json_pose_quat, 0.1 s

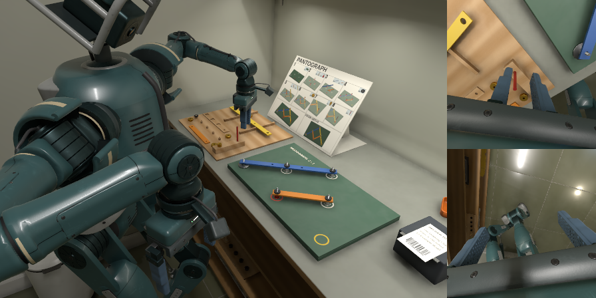R 311 -312 231, -1 0 -100, -38 -92 0, 110. L 287 428 119, 0 0 -100, -22 -98 0, 30. Base. Camera 466 -663 676, -20 83 -52, 97 22 -3
{"right": {"position": [0.311, -0.312, 0.231], "rotation": [0.000, 0.981, -0.196, -0.003], "gripper": 0.110}, "left": {"position": [0.287, 0.428, 0.119], "rotation": [0.001, 0.994, -0.111, 0.001], "gripper": 0.030}, "base": [0.000, 0.000, 0.000]}

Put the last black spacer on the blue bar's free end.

{"left": {"position": [0.238, 0.470, 0.121], "rotation": [0.003, 1.000, -0.019, -0.002]}}
